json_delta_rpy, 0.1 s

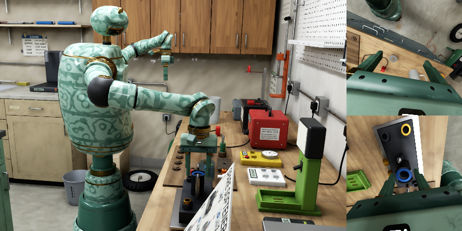R 398 -543 122, 0 0 -100, -99 14 0, 50. L 309 341 310, 0 0 -100, 0 100 0, 110. Base. Camera 276 -1489 542, 4 97 -24, 100 -4 1

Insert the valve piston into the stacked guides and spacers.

{"right": {"position": {"x": 0.4, "y": 1.5, "z": 7.4}}}
